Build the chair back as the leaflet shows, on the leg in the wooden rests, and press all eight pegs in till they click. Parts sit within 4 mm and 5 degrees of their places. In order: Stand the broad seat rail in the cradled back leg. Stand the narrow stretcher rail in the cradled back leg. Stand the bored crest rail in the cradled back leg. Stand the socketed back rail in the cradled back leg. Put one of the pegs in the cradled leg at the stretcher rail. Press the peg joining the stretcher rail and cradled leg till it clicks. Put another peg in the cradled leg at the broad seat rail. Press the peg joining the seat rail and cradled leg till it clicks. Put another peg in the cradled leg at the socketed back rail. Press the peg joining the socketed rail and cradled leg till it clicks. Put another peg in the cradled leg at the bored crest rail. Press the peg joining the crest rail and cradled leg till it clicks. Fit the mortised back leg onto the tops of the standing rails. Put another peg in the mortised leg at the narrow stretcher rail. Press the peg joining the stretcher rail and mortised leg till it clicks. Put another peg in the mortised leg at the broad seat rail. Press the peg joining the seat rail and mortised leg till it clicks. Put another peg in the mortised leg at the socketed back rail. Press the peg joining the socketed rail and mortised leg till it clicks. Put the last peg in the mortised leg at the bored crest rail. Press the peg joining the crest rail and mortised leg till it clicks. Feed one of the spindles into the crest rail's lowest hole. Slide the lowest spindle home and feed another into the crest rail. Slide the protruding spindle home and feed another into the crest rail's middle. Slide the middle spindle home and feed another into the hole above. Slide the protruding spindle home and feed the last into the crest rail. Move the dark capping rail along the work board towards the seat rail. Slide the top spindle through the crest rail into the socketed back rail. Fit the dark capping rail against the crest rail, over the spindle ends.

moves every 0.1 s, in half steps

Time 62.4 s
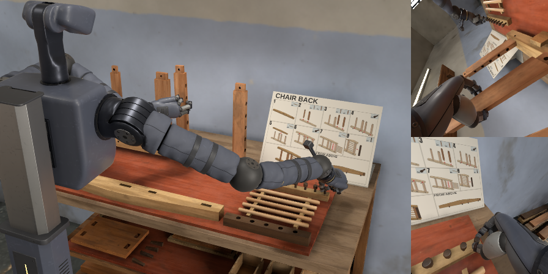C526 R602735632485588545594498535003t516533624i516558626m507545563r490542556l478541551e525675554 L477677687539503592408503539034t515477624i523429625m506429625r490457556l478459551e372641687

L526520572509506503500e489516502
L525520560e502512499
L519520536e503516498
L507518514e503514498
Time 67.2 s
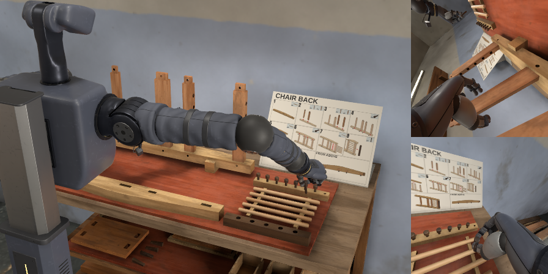C526 R580719615494592540590488541003t516533624i516558626m507545563r490542556l478541551e527633529 L474693692537507593407502537055t515488625i523419626m506418626r490460566l479461560e369652687

R453502517494492487500 L473506499489492502500
R428504529491488479500 L457510507481486503500e476494507
R407504540491484472500 L441512513473480503500e467492508
R398502546489482469500 L435514517471478503500
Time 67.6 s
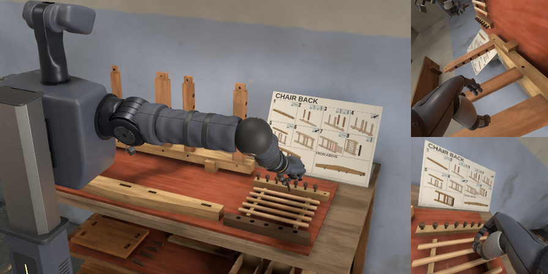C526 R564719622506594533583476551003t516533624i516558626m507545563r490542556l478541551e527634528 L464696694526523594403504525055t515488625i523419626m506418626r490459566l479461560e364652688

R397504547489482469500 L435514517469478504500
R397504547489482469500 L436514516469478504500
R397504544489480469500 L437514518471478503500e457492504
R399506543490478471500 L436516516472478504500
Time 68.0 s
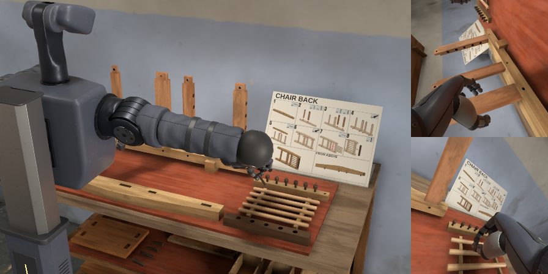C526 R542720632524593528567463565003t516533624i516558626m507545563r490542556l478541551e528645532 L449700698510545589400506508055t515488625i523419626m506418626r490459566l479461560e353651690

R399506543491478472500 L435514517470478505500
R397506544491476472500 L436514519469478504500
R399506543493476471500 L436514519471478503500e451486499
R401508542494474473500 L436514519472478504500
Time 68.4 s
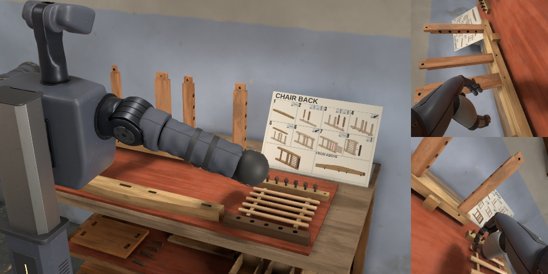C526 R520721642539588528545456577003t516533624i516558626m507545563r490542556l478541551e527662540 L434704701494564577401503490055t515488625i523419626m506418626r490459566l479461560e342649690

R402508541492472474500 L437514518470478505500
R404506540493472476500 L437516520469478504500
R405506541494472477500 L435516522471478503500
R404506540493470478500 L434516520471478503500
